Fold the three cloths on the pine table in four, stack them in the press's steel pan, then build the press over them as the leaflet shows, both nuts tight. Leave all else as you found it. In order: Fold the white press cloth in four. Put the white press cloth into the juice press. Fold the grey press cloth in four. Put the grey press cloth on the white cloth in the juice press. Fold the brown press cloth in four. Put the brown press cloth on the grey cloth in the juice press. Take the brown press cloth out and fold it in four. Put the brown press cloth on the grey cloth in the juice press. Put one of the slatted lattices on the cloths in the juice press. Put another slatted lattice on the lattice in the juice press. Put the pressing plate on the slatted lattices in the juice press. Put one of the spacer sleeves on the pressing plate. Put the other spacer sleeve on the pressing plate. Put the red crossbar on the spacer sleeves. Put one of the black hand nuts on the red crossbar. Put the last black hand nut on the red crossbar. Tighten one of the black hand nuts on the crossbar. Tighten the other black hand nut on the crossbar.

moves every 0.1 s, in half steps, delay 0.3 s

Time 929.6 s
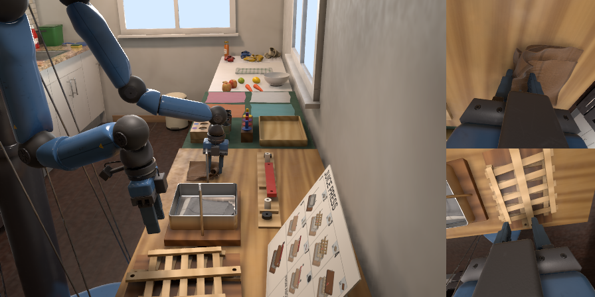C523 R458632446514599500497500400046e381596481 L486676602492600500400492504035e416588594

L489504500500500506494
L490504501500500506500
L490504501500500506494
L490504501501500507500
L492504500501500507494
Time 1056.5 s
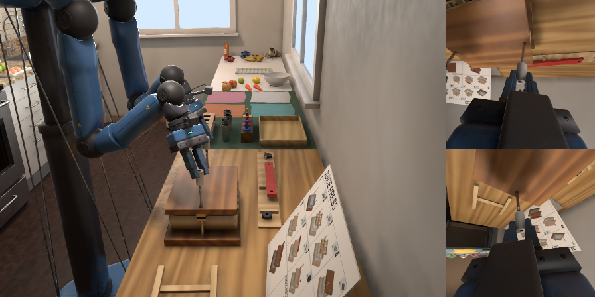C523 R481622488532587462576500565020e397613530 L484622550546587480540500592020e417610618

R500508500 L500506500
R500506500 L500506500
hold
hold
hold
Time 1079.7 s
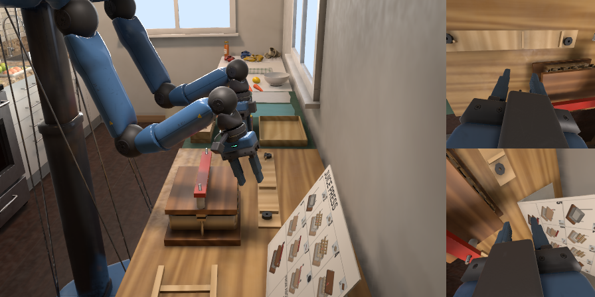C523 R516628490531595490589468468042e430607519 L517629574513598486477490403044e443601616

hold
hold
hold
hold
R505506511500498503500 L510504521500484503500
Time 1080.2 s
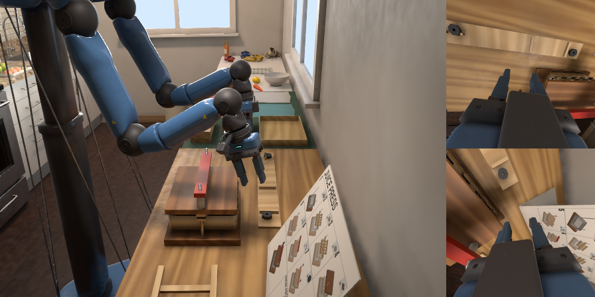C523 R518629492529595491590470469042e431607519 L519631579513598487489489401044e444601618

R511514520500496506500 L519510543500470503500
R512516524500494506500 L523514550500464503500
R512516524501494507500 L523514550500464506500
R512518524501494507500 L523514547500464506500
R511518523501494507500 L522516546501464504500
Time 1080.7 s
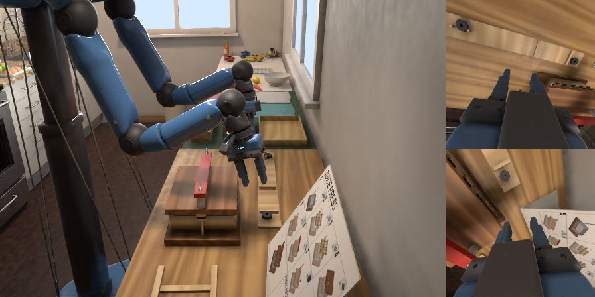C523 R519631495526596492592472471042e433606520 L522632585513599489504489401044e444601620

R511518523501494507500 L520516547501464504500
R512518524501494507500 L520516547500466503500
R511520526501494507500 L522518546500466503500
R509520524501494507500 L522520546500464506500
R511522523501494507500 L522522546500464506500
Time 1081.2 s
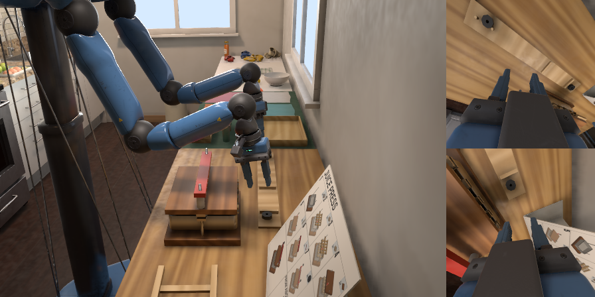C523 R523637502519598495595480477042e437605521 L528637600511599494541490409044e448600624

R511524523501492507500 L518524544500464503500
R510524521501492507500 L518522541500466503500
R508524520503494506500 L516524540501466504500
R508526520503494506500 L516526540501464504500
R508530517501494507500 L515528538500464503500
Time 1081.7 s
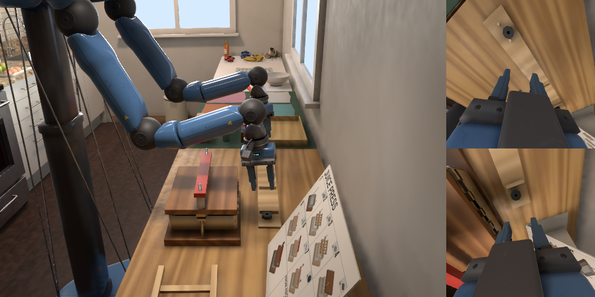C523 R525643508513599497598487482042e440603522 L534643611508600497567492427044e451599627

R508532517501494507500 L515530536499466504500
R507534516501494507500 L512534533500466506500
R505540514501494507500 L511540531501464504500
R504544513501496507500 L511544528500464503500
R505544511501496504500 L508544526500468503500
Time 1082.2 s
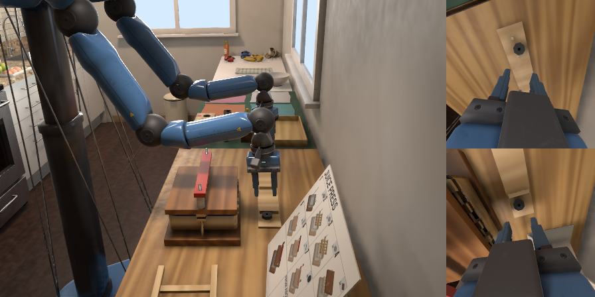C523 R528652513506600499599494488042e445601524 L538651622504600499588496453044e456596631

R504540510500496503500 L507540521500474503500
R503532506500496503500 L505532514500480503500
R501522504 L503524511501486501500
R500512503 L501512507500492500500
hold
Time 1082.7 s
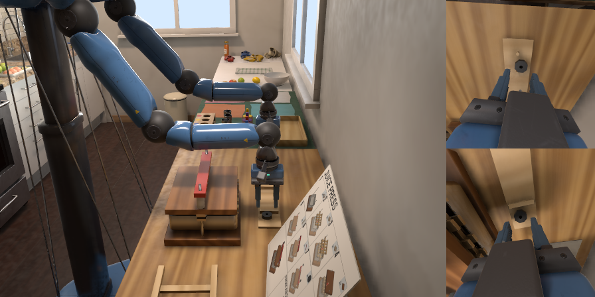C523 R529663516501600499600499492042e449599524 L540663629500600500598500482044e461592633

hold
hold
R500500500501500501500
R500500500
hold
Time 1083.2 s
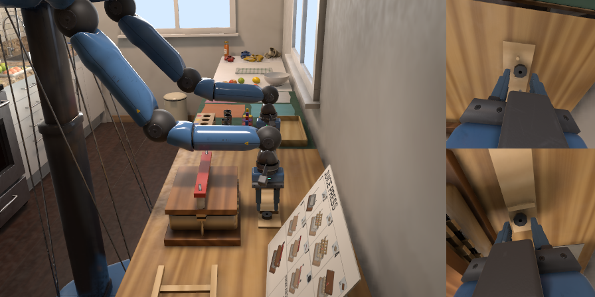C523 R529666517500600500600499493042e450598524 L541666630500600500599500487044e463591634

hold
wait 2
R500502500 L500504500
R500508500 L501508499500500500497
R500512500 L501512499
R499516499500500500497 L500516500
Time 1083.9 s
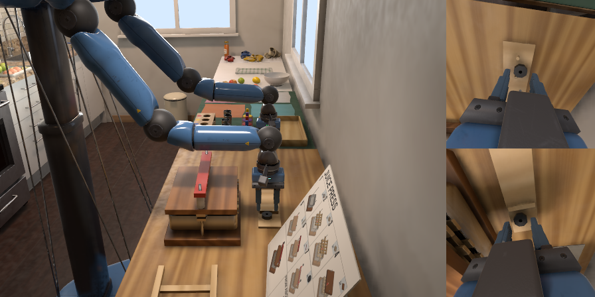C523 R529666517500600500600500493042e451598524 L541666630500600500599500487044e463591634

R499518499500500500497 L499518499
R500518500 L500516500
R500516500 L500516500
R500516500 L500518500
R497514500 L499514499
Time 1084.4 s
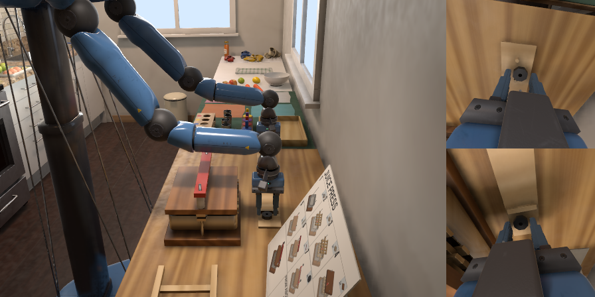C523 R529671517500600500600500493039e451597524 L541671630500600500599500487041e464589634

R500508500 L500508500
hold
R500500500
hold
R497500500499500499461 L499500499500500500460
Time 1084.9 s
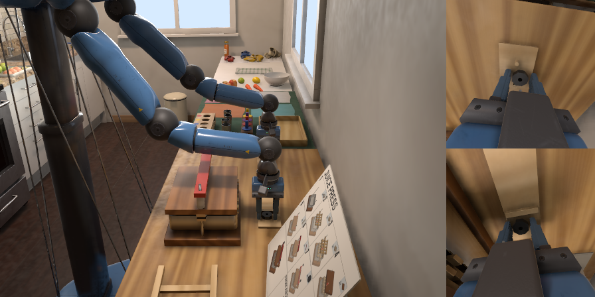C523 R529674517500600500600500493039e452597524 L541674630500600500599500487041e466588634

hold
hold
L499498501
hold
hold
hold
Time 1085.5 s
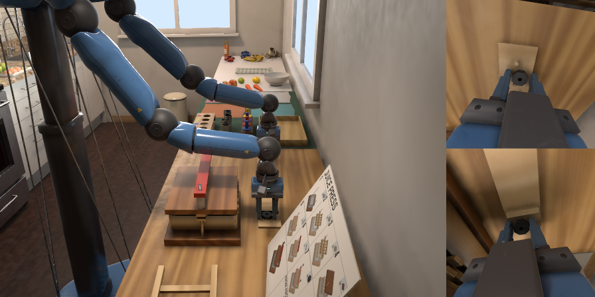C523 R529674517500600500600500493031e451597524 L541674629500600500599500487033e466588634

R500498500
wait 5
R500500500
hold
R500498500
R500492500 L500494500
R499486501 L500486500
R499478501 L500476500
R500470500 L497470500
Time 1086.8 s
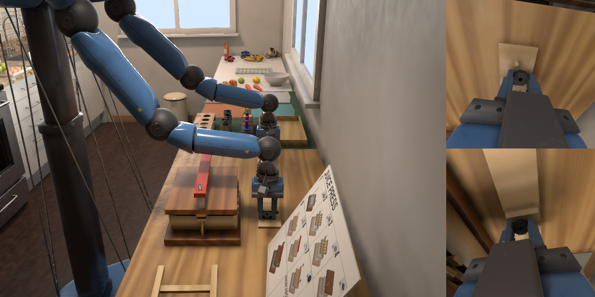C523 R529674517500600500600500493030e451597524 L541674630500600500599500487031e466588634

R499462499501496501500 L497464500500498500500
R499456499501492501500 L499458496500494500500
R497446494500486500500 L495448480500488500500
R495438489500478500500 L487440463501484501500
R492432480500474500500 L483436445501482501500
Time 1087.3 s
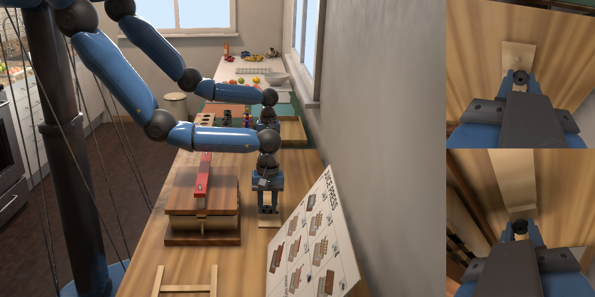C523 R529666517500600500600500495030e450598524 L541666629500600500599500488031e462591634

R491432476500474500500 L480436430500480500500
R489444474499474501500 L477446425499480501500
R489456474499474501500 L477458425499480501500
R491470476501474501500 L479470426500480500500
R491480476501476501500 L480480428500482500500
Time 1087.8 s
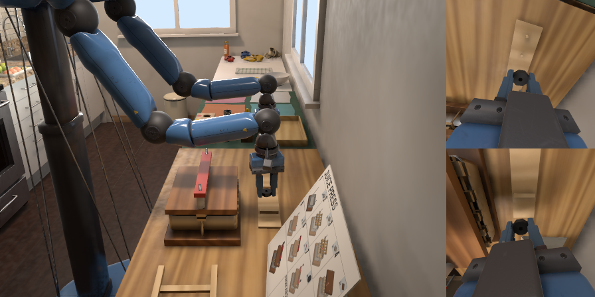C523 R527648512501600500599499517030e448599522 L537649616501600500600499505031e458594627

R489484474500476500500 L480484428499484501500
R488486473500476500500 L480482425499484501500
R488488473500476500500 L479484420500482500500
R489488472500476500500 L477486419500482500500
R488490470500476500500 L477488416500484500500
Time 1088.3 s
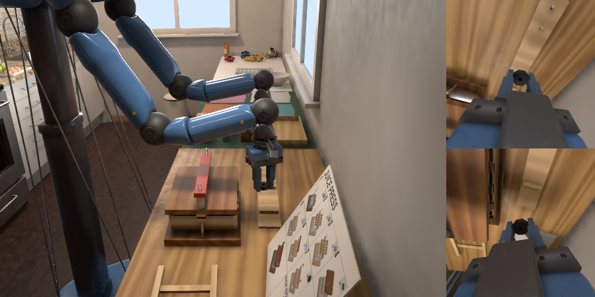C523 R525641505500600500592500540030e448599520 L531642595500600500598500522031e456594619

R486492469500476500500 L478490413500484500500
R485494467500476500500 L476490412500482500500
R485494467499476501500 L476492412499482499500
R486496469499478501500 L477494416499486499500
R488496473499482499500 L480496425499488501500
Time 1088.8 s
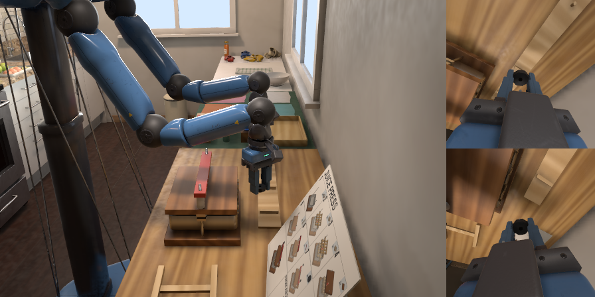C523 R521639496500600501580500561030e446599516 L525639571500600501592500538031e456590607

R490498479499486499500 L484498440499490501500
R493500484500488500500 L489498457499492499500
L493498476
R499498499 L499500493500498500500
L500500500
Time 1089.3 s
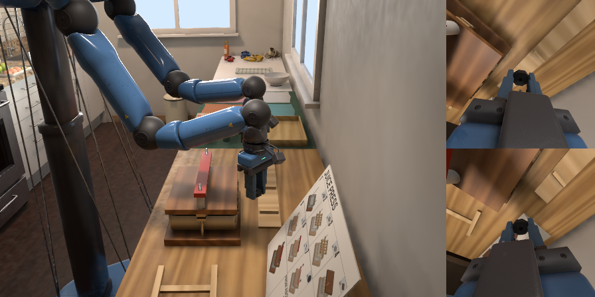C523 R518638489500600500568500573030e445600514 L520638552500600500587500549031e456586599

hold
hold
R499490499e500492500 L499490501e500492500
R499474499e500476500 L499474501e500476500
R499460501e500462500 L500458500e500462500
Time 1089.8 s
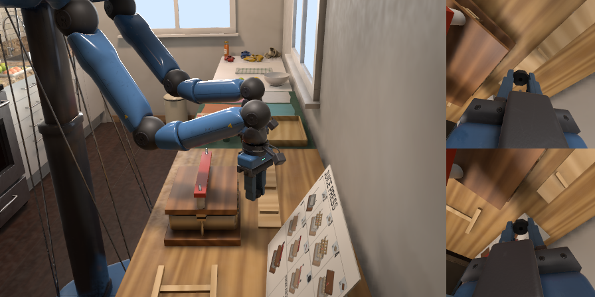C523 R518638488500600500566500575030e445600514 L520638549500600500586500551031e456584597

R499450501e501458499 L500450500e500458500
R499450501e501458499 L499450501e500460500
R500456500e501460499 L499456501e500460500
R500464500e500460500 L500464500e500460500
R500478500e497466500 L500478500e500464500
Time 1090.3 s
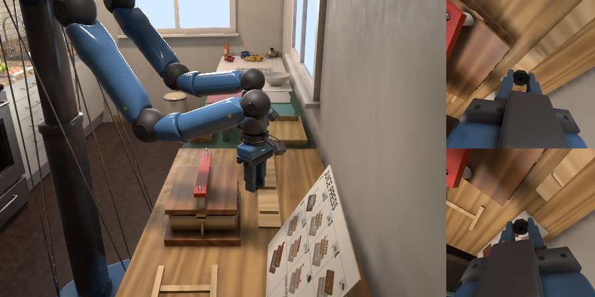C523 R518630488500600500566500575030e445593514 L520630549500600500586500551031e456577597

hold
hold
hold
hold
hold
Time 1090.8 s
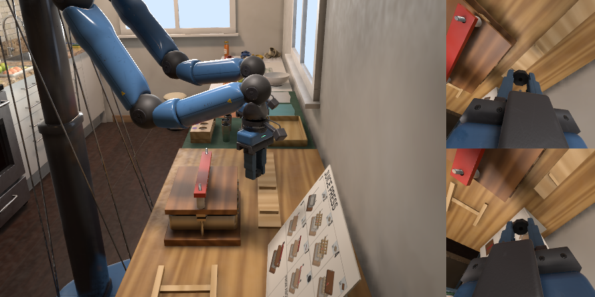C523 R518622488500600500566500575030e445583514 L520622549500600500586500551031e456568597

B497500500
L499498499 B486500500
B471500501
B458500501
B449500501
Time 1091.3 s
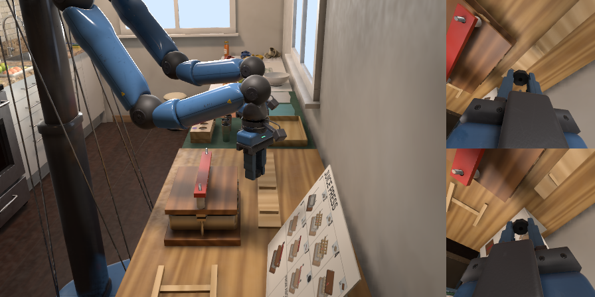C523 R517623488499600500566500575030e442584514 L518623549500600500586500551031e454568597

B446500501
B449500501
B457500501
B471500501
B487500500
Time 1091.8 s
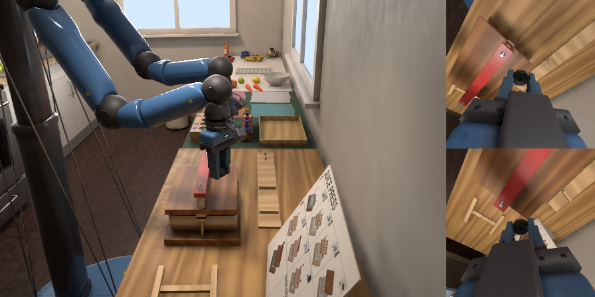C523 R491621489500600500566500575030e422584515 L492621550501600500586499551031e432569598

hold
hold
hold
hold
hold
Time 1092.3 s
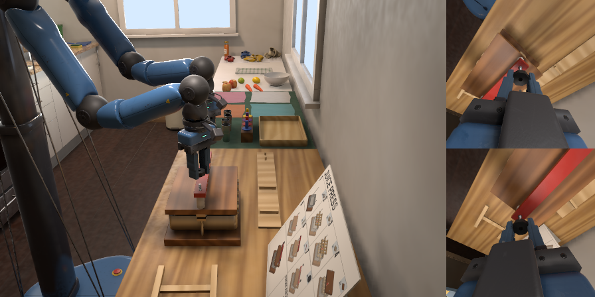C523 R482622490500600500566500575030e408584515 L483622551500600500586500551031e419569598

hold
hold
hold
hold
hold
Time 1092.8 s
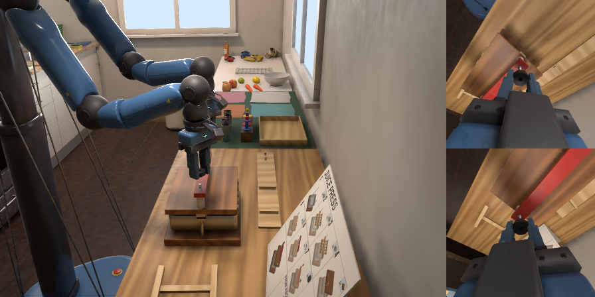C523 R480622490500600500566500575030e408584515 L482621551500600500586500551031e419569598

hold
hold
hold
hold
hold
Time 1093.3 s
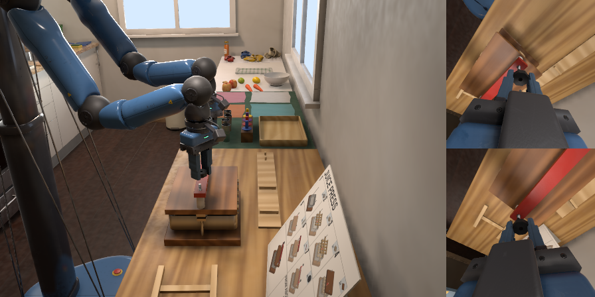C523 R481622490500600500566500575030e408584515 L483622551500600500586500551031e419569598

hold
hold
hold
hold
R497502500 L497502500
